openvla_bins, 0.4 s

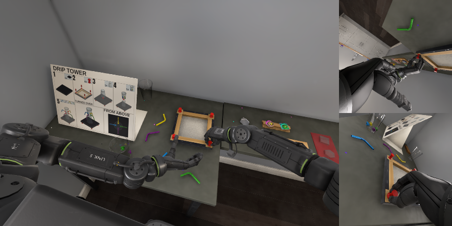R 186 137 755, -5 59 80, -78 -53 34, 4, tips 12 29 104, 19 46 105, 5 44 103, -9 36 47, -18 35 43. L 61 118 577, 52 -68 52, -75 -66 -11, 81, tips 13 10 103, 18 -89 104, 3 -90 105, -11 -90 102, -24 -88 86. Base. Head 18 51. Camera 707, 0 -63 -78

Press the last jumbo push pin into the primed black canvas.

127 119 119 127 133 124 0 128 128 128 128 128 128 128 128 128 128 128 128 128 128 128 128 132 139 131 114 128 239 128 122 129 128 134 129 128 134 128 128 134 128 128 133 130 128 128 128 128 128
